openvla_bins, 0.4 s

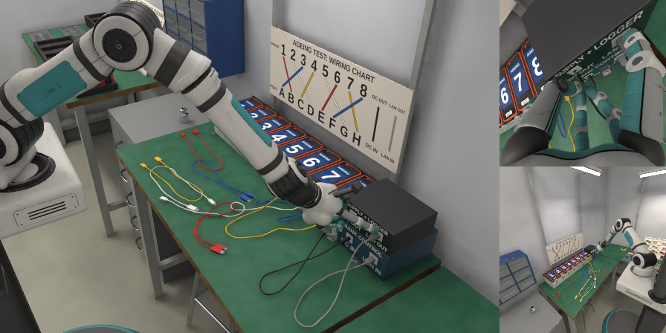R 221 127 1105, 58 41 70, -62 78 6, 2, tips 0 -6 143, 89 -29 145, 8 7 145, -8 7 145, -89 -29 145. Base. Camera 861, -1 -82 -57

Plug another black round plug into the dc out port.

131 127 130 128 128 128 0 128 127 129 132 127 126 128 128 128 127 129 129 124 127 126 128 128 128
